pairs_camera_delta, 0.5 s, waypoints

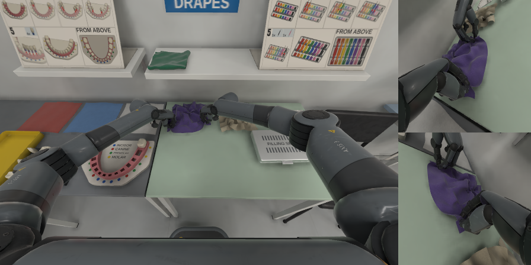R 42 -65 844, 0 61 79, -76 -51 39, 0, tips 17 40 122, 24 56 124, 6 55 123, -14 43 56. L -161 -34 820, 3 61 79, -73 55 -40, 0, tips 17 -45 120, 24 -55 123, 6 -53 122, -14 -43 57. Base. Head 0 52. Camera 1421, 0 -61 -79

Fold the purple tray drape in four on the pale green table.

R: position x=+14 y=+20 z=-32 rotation rx=-0.4 ry=-0.7 rz=-1.1 thumb thumb_x=+1 thumb_y=+10 thumb_z=-3 index index_x=+0 index_y=-5 index_z=-2 middle middle_x=+0 middle_y=-4 middle_z=-2 ring ring_x=+0 ring_y=+0 ring_z=+0 | L: position x=+8 y=+18 z=-36 rotation rx=-0.5 ry=-2.4 rz=-2.6 thumb thumb_x=+0 thumb_y=+5 thumb_z=+3 index index_x=+0 index_y=+2 index_z=+2 middle middle_x=+0 middle_y=+1 middle_z=+2 ring ring_x=+0 ring_y=+2 ring_z=+10 | base forward=+0 left=+0 turn_left=+0.0
